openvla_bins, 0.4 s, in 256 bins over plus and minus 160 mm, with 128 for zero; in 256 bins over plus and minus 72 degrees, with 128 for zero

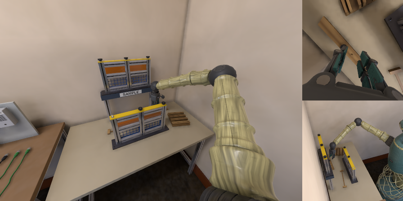R 42 53 1017, 1 78 63, -51 54 -66, 39. Base. Head -31 30. Camera 679, 0 -87 -50

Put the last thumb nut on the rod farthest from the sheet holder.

133 139 160 129 106 109 89 128 128 128 128 128
